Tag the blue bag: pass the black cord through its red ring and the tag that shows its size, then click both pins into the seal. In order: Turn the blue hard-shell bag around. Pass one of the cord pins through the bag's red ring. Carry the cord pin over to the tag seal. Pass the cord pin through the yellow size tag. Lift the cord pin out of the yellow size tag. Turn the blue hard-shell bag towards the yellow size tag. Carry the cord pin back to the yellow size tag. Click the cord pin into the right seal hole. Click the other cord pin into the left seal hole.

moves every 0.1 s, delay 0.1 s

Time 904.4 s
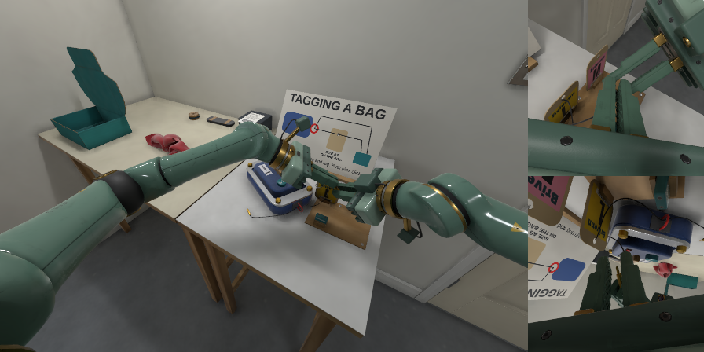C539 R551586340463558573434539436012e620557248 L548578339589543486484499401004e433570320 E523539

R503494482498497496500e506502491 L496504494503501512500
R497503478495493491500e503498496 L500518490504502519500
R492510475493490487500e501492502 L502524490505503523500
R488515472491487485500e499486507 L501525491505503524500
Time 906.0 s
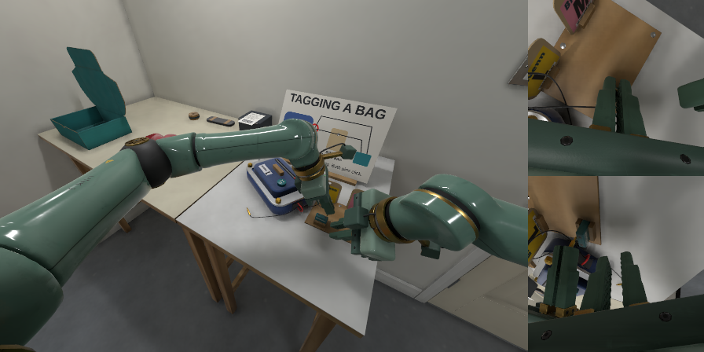C539 R545594316469584544476538411012e620549250 L547597333549587489478500403004e449555326 E523539

hold
hold
L500500499
L499501499
L499502499
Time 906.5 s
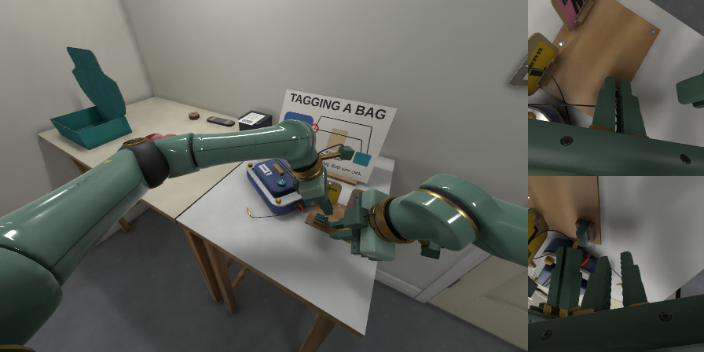C539 R545594316469584544476538411012e620549250 L547597333549587489478500403004e449555326 E523539

L500503500
L500504500
L499506499
L499507499
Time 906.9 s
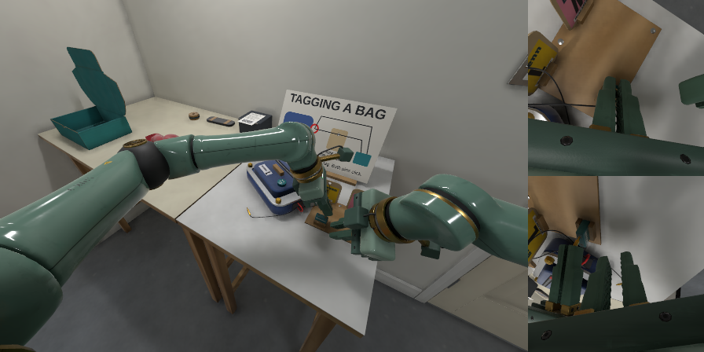C539 R545594316469584544476538411012e620549250 L547598333549587489478500403004e448556326 E523539

L499509499500500501500
L499510499
L499511499
hold
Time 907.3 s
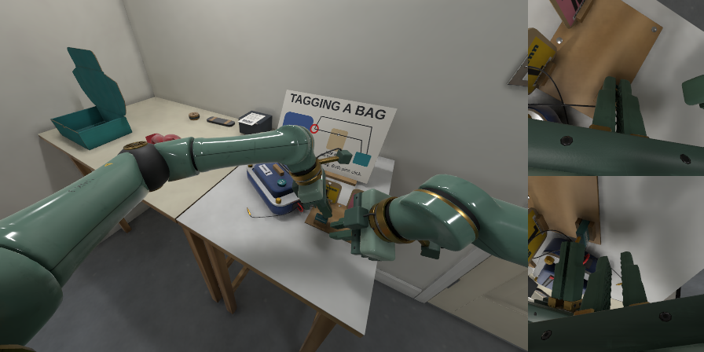C539 R545594316469584544476538411012e620549250 L547600333549586489478501402004e448557326 E523539

hold
L499505499
L499502499
hold
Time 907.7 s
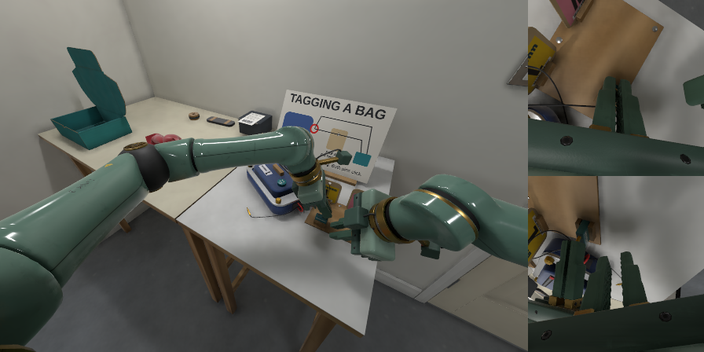C539 R545594316469584544476538411012e620549250 L547600333549586489478501402004e448557326 E523539

hold
L500499500500500500500
hold
hold
hold
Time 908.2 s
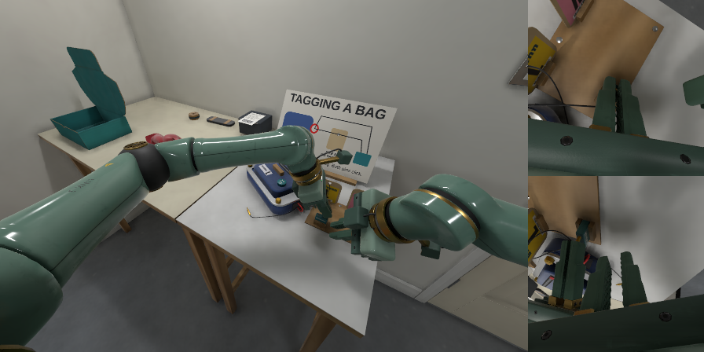C539 R545594316469584544476538411012e620549250 L547600333549587489478500402004e448557325 E523539

L499500499500500500510
L500500499500500500508
hold
hold
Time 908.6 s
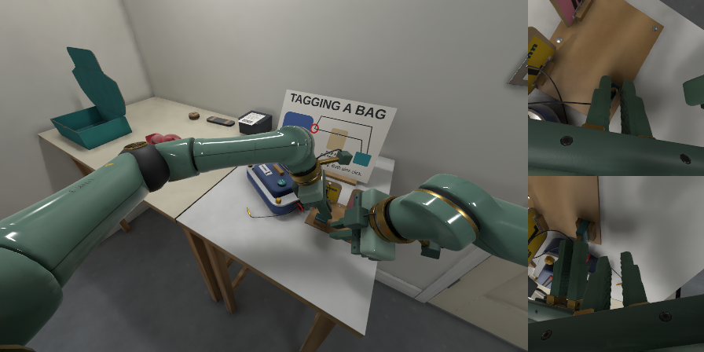C539 R545594316469584544476538411012e620549250 L547600333549587489478500402012e448557325 E523539

L499499500
L495493500
L491486501501500501503
L485485502504503503500
L479487502509506505506
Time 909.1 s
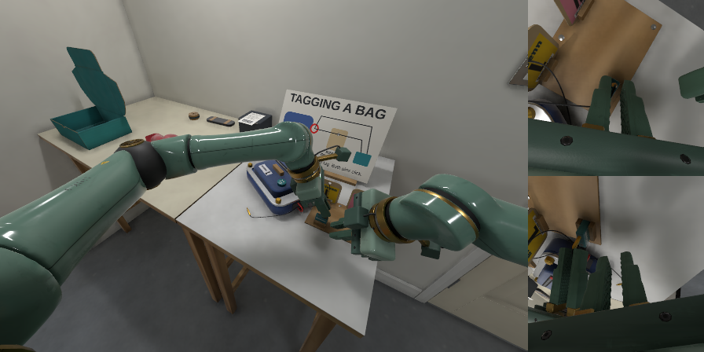C539 R545594316469584544476538411012e620549250 L545597333548587490478501402015e447555326 E523539

L471489502516511510500
L464492502523517515506
L459495502525520519500
L458497504524521521500
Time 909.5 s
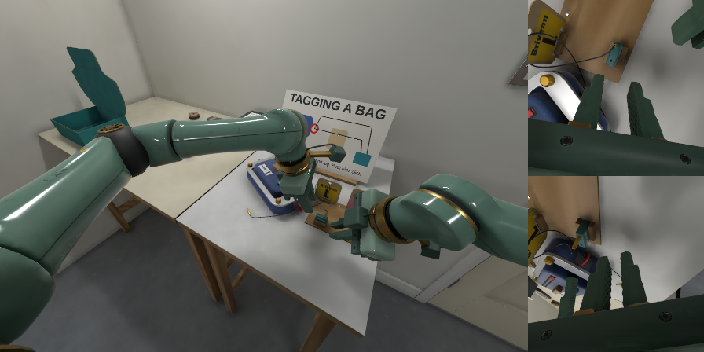C539 R545594316469584544476538411012e620549250 L532593334535594505460519410027e441548326 E523539

L458502507522521523500
L457509510520520525500
L457515512518520527500
L458519514516519529500
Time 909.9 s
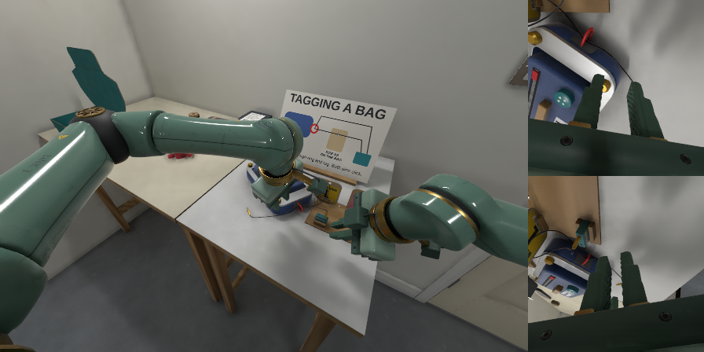C539 R545594316469584544476538411012e620549250 L514594337509595531427527437027e436541326 E523539

L462519513513516528500
L469518510510514524500
L481519506506509515500
L492520503502503506500
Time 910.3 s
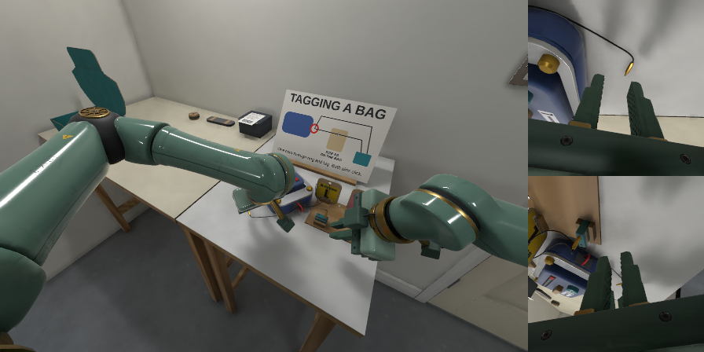C539 R545594316469584544476538411012e620549250 L497603343483585551408504462027e436542326 E523539

L497513500
L499505499
hold
hold
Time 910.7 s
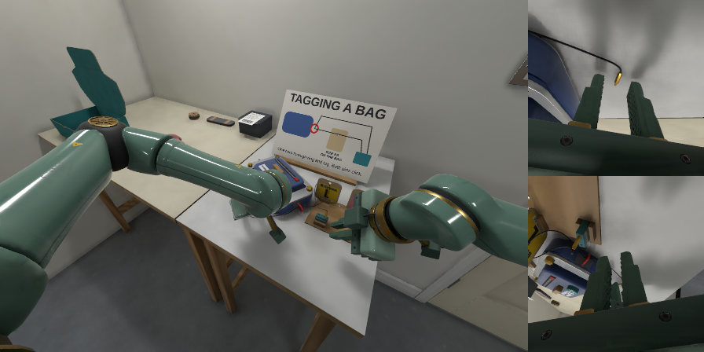C539 R545594316469584544476538411012e620549250 L495608343480583553406500465027e436545326 E523539

hold
hold
hold
L499502500
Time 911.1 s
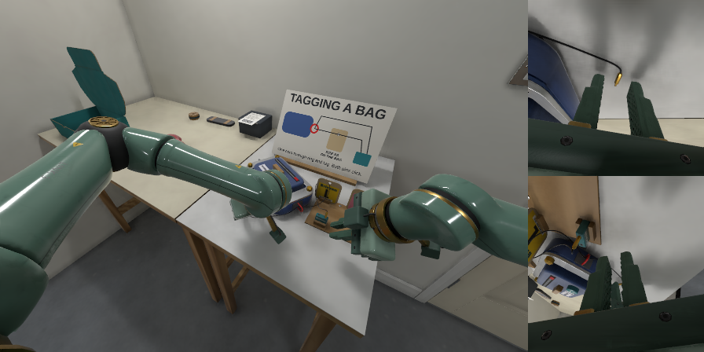C539 R545594316469584544476538411012e620549250 L495609343480583553406500465027e436545326 E523539

L498504501
L499503500
L500502500
L500502500
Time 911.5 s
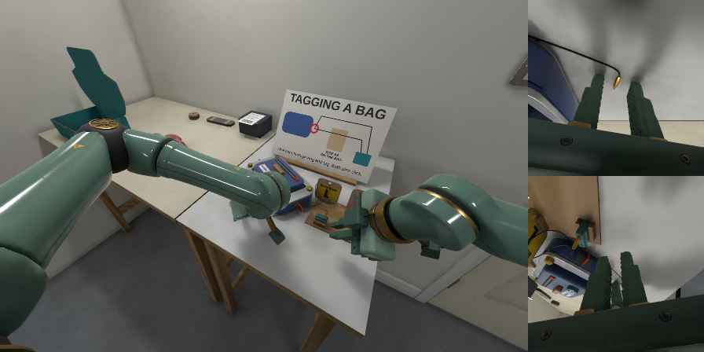C539 R545594316469584544476538411012e620549250 L495610344480583552406500465027e436546326 E523539

L499502500
L500499500
hold
hold
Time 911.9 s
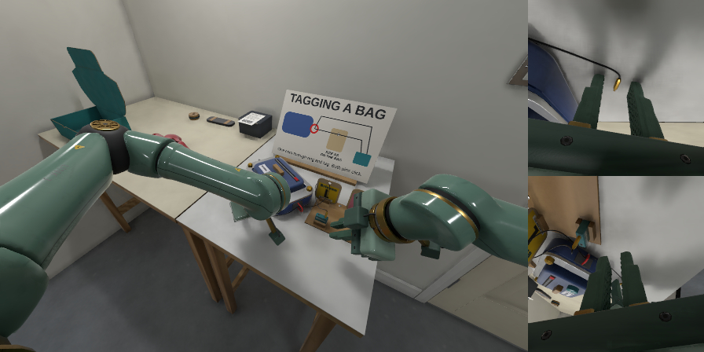C539 R545594316469584544476538411012e620549250 L495610344480583553406500465027e436547326 E523539

L499499499
hold
hold
L500500500500500500473
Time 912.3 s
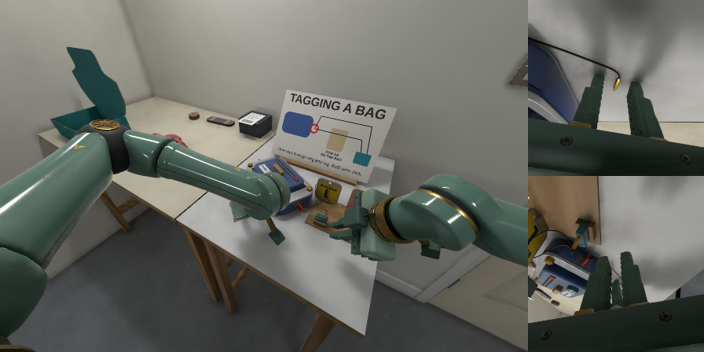C539 R545594316469584544476538411012e620549250 L495610344480583553406500465027e436547326 E523539

hold
hold
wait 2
L500498499
L500496499
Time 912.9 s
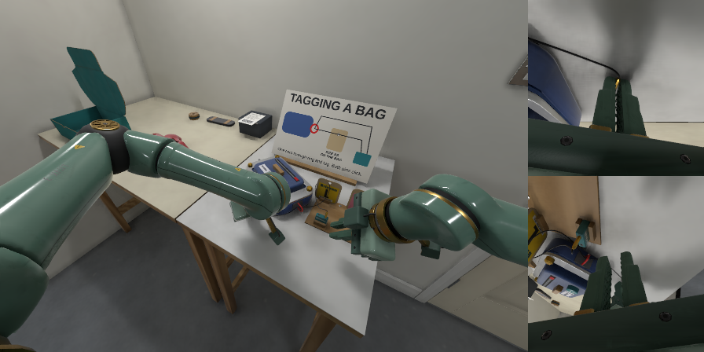C539 R545594316469584544476538411012e620549250 L495610344480583553406500465004e436547326 E523539

hold
hold
hold
L503496498501497496500
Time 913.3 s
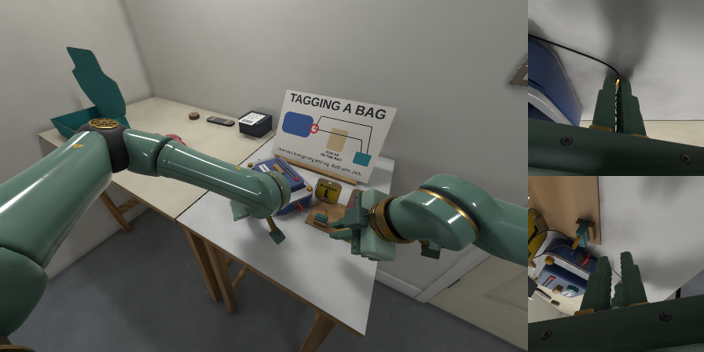C539 R545594316469584544476538411012e620549250 L495610344480583552406500465004e436546326 E523539

L508492495502494490500
L512488493502492484500
L515486491501489480500
L518485491501488478500
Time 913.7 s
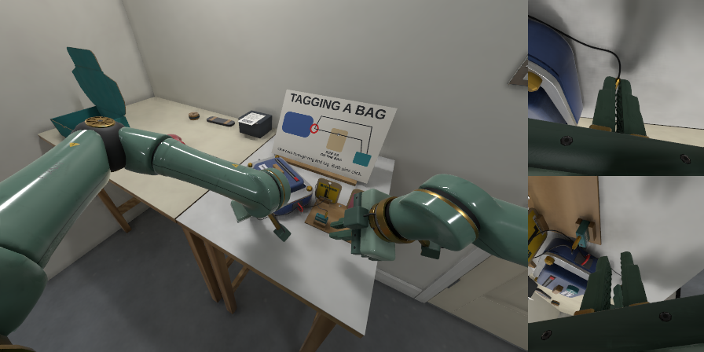C539 R545594316469584544476538411012e620549250 L498607342488584553411514457004e434545326 E523539

L519486492500488477500
L519488493499488477500
L519491494498488477500
L520493496496488477500
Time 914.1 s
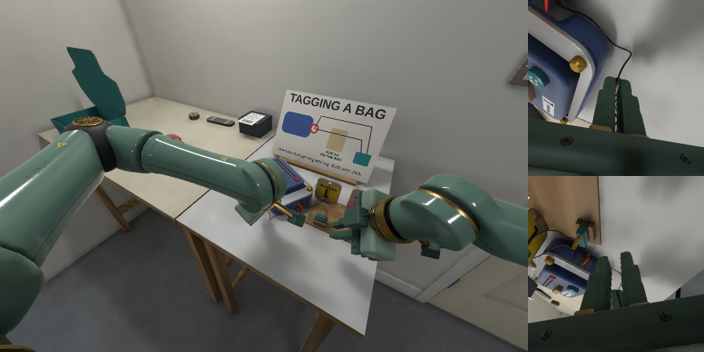C539 R545594316469584544476538411012e620549250 L506600339507585552431542442004e432545325 E523539

L521494496495489478500
L521495497495489478500
L521495497494489478500
L521495497492489478500
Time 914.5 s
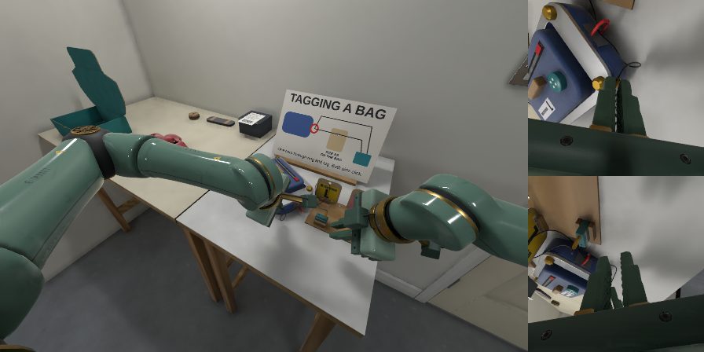C539 R545594316469584544476538411012e620549250 L516598337527583549460556427004e430550324 E523539

L521495496491489478500
L521495496490489478500
L521495497490490479500
L521495497489490479500
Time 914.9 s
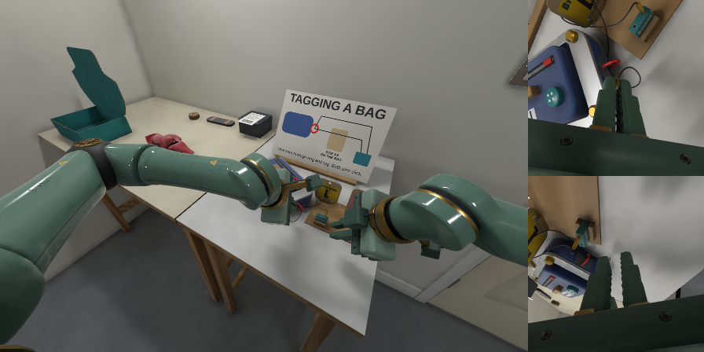C539 R545594316469584544476538411012e620549250 L525596336545577544493553415004e428555323 E523539

L521495496487490479500
L520497496486491480500
L518500497486492480500
L515505499486493481500
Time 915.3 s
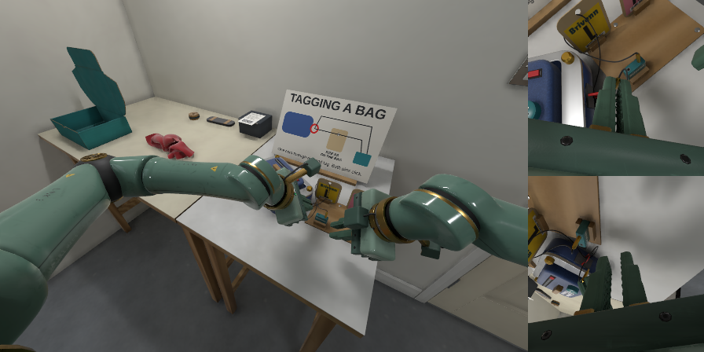C539 R545594316469584544476538411012e620549250 L534594334562569538521533408004e428562322 E523539

L512509501486494483500
L508509501488495486500
L505507500491497490500
L503503499496499495500
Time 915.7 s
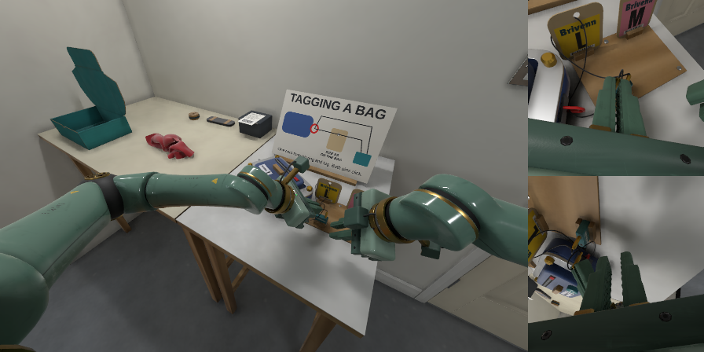C539 R545594316469584544476538411012e620549250 L540596335575558532535506407004e426571318 E523539

hold
L500500500500500500500
hold
hold
L500501500
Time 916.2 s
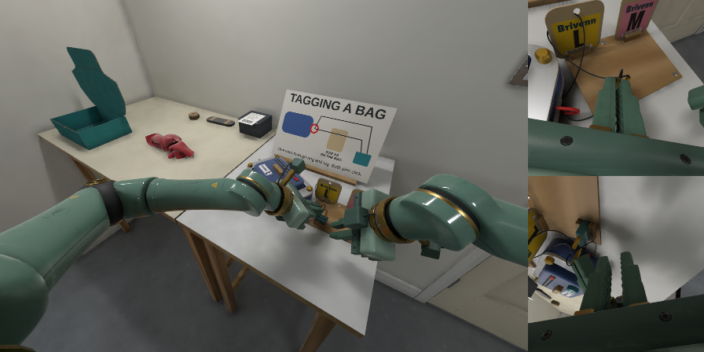C539 R545594316469584544476538411012e620549250 L541598335577556530536500407004e426573317 E523539

L501503500
L501504500
L500504500
L500505499
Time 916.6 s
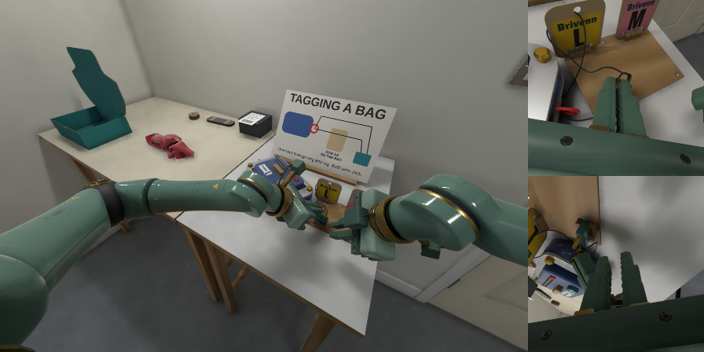C539 R545594316469584544476538411012e620549250 L541599335577556530536501407004e426573317 E523539

L500506499
L500508499
L500510500
L500511500
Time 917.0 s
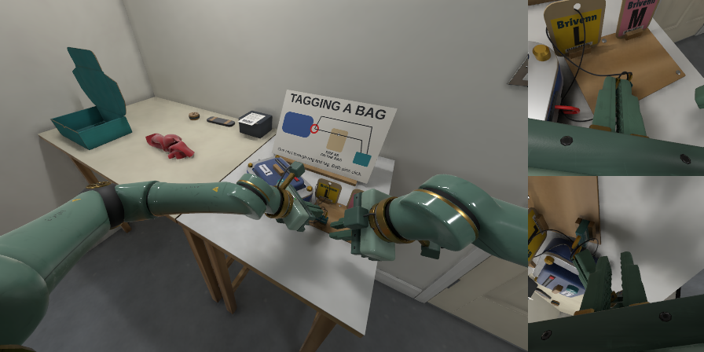C539 R545594316469584544476538411012e620549250 L541600335578555531536501407004e426574317 E523539

L500510500
hold
hold
L500506499
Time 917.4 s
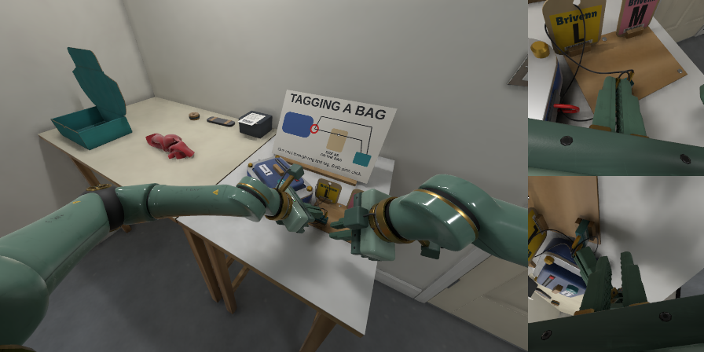C539 R545594316469584544476538411012e620549250 L541601336578554531536501407004e426575316 E523539

L500503499
hold
hold
hold
hold
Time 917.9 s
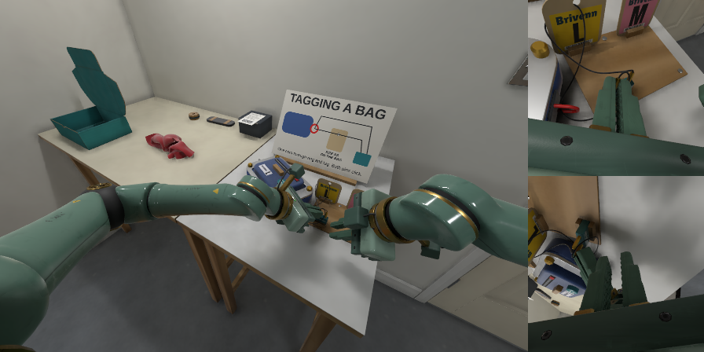C539 R545594316469584544476538411012e620549250 L541601335578555531536501407004e426575316 E523539

L500500500500500500500
hold
hold
hold
L500500500500500500510
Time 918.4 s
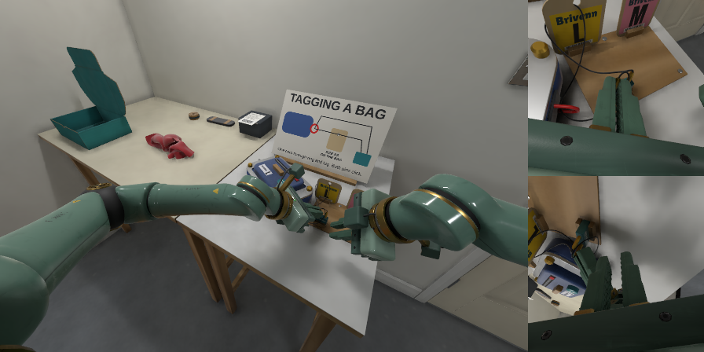C539 R545594316469584544476538411012e620549250 L541601335578555530536501407004e426575316 E523539

L500500500500500500508
R500499499500500500503 L499499499
R502496496 L494495497500500501500
R505493492500500500507 L489491495499500501504
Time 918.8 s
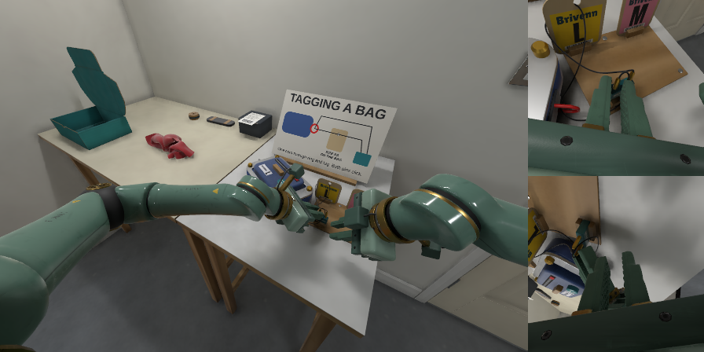C539 R545594315469584544476538411015e620549250 L541601335577555530536501407012e426575316 E523539

R508489488 L485485494
R511485485500500500508 L482479494500500500510
R513482482 L477471494
R514480480500500500507 L473463494500500500509
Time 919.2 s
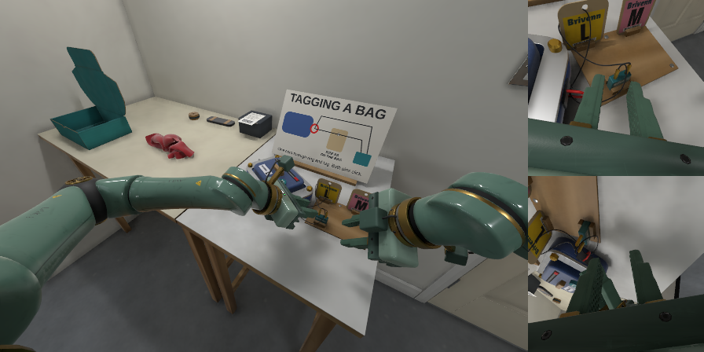C539 R549588310469584545476538411030e624546245 L533593333577556530536500407026e420570316 E523539

R513481481 L471459493
R512484484500500500503 L471460493500500500505
R510488488 L476468494
R506492491 L483476496
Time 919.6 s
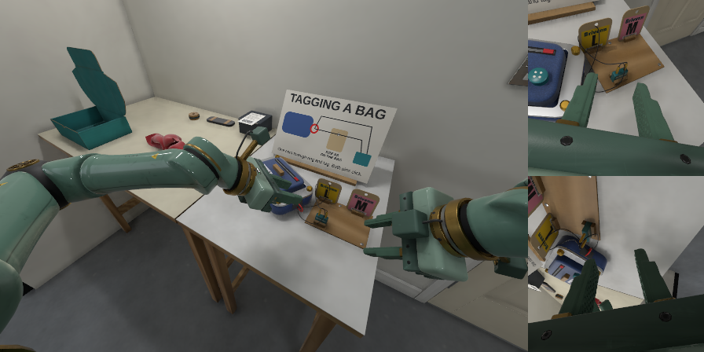C539 R554581302469584545476539411040e629542236 L521576330577556531536501407040e408559314 E523539

R503495495 L491487498
L497495500
hold
hold
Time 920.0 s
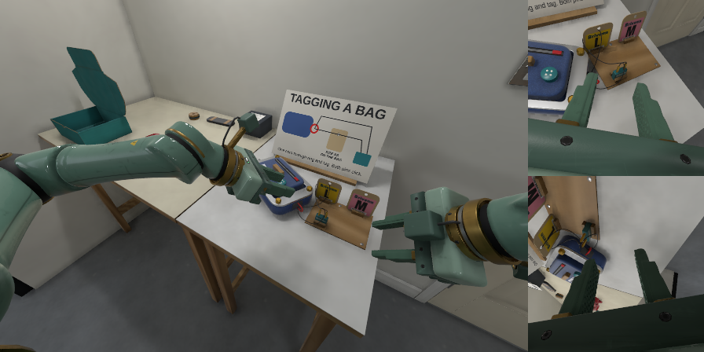C539 R556579300469584545476539411040e630541233 L517571329577556530536501407040e404555312 E523539

hold
hold
hold
hold
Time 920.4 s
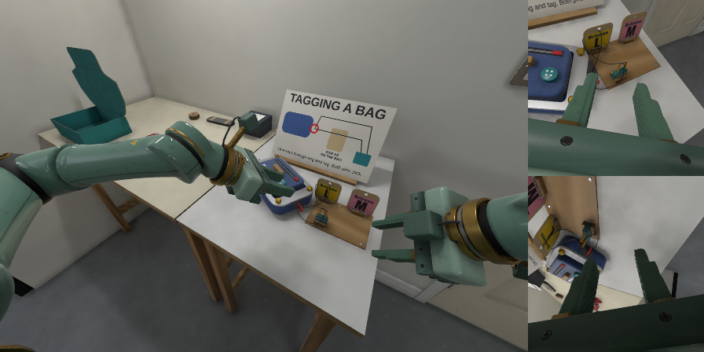C539 R556579300469584545476538411040e630541234 L517571329577556530536501407040e404554312 E523539

hold
hold
hold
hold
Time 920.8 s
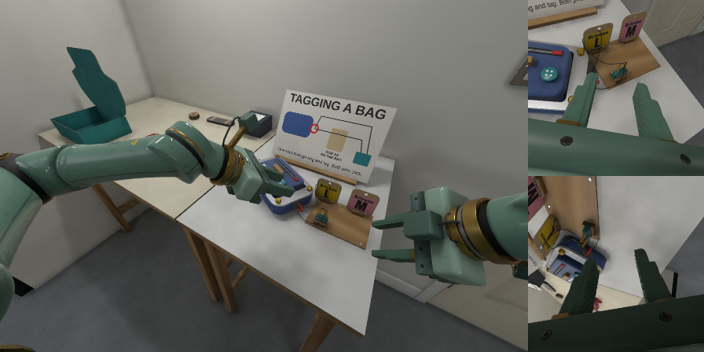C539 R556579300469584545476538411040e630541234 L517571329577556530536501407040e404554312 E523539

done
